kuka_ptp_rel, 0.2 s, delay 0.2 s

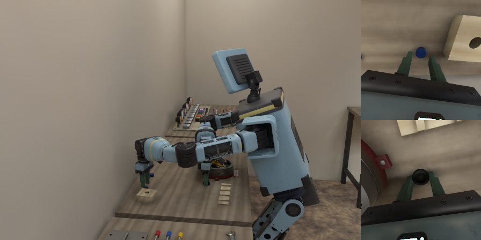R joints 100 -7 -98 97 77 -86 99, 314 122 13, 0 0 -100, -12 99 0, 37. L joints 102 35 -86 70 -97 85 -152, 606 271 37, 0 0 -100, 11 99 0, 38. Torso joints 441. Base. Camera -66 1849 831, 28 -92 -26, -96 -29 -1

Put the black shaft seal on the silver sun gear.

R: PTP_REL {A1 1.51, A2 0.50, A3 1.99, A4 1.51, A5 1.63, A6 -1.72, A7 0.49}
R: GRIP(0.5)
